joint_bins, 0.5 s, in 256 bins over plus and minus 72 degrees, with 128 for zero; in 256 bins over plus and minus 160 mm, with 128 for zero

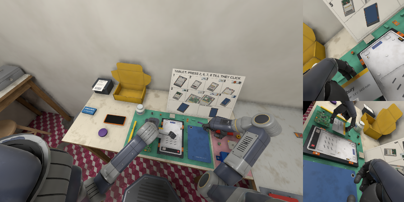R joints 5 19 27 98 32 -115 -82, 412 -251 107, 0 0 -100, 43 90 0, 14, tips 17 26 106, 17 67 107, 6 43 74, -10 40 66, -22 39 59. L joints -69 -2 32 107 -20 -76 36, 399 47 53, -2 0 -100, -100 0 2, 61, tips 15 -7 124, 24 -84 126, 7 -84 125, -9 -41 57, -21 -41 52. Torso joints 644. Base. Camera 108 13 696, 62 11 -78, 18 -98 0

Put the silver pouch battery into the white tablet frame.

128 128 128 128 128 128 128 38 128 128 128 128 128 128 128 128 128 128 128 128 128 128 128 111 146 124 112 113 118 144 124 128 128 128 128 128 128 128 129 128 128 126 126 128 127 127 128 128 128 128
